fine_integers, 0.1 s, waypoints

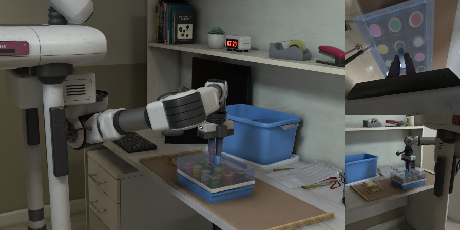R 655 -62 119, 1 0 -100, 100 1 1, 14. Base. Camera -170 -1272 579, 47 86 -22, 88 -48 1
65452,-6154,11868,22073,22278,82,1438,0,0,0

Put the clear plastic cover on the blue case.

65410,-6137,11147,22047,22306,116,1075,13,20,8
